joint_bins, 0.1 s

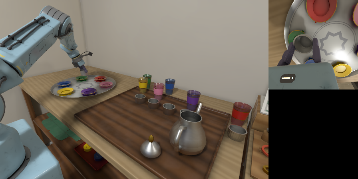R joints -29 60 33 65 -78 67 -117, 616 446 86, 43 -4 -90, -9 -100 1, 52. Torso joints 484. Base. Camera 104 -438 346, 70 60 -39, 65 -76 0

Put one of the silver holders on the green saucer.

123 134 128 119 128 127 124 150 128 128 128 128
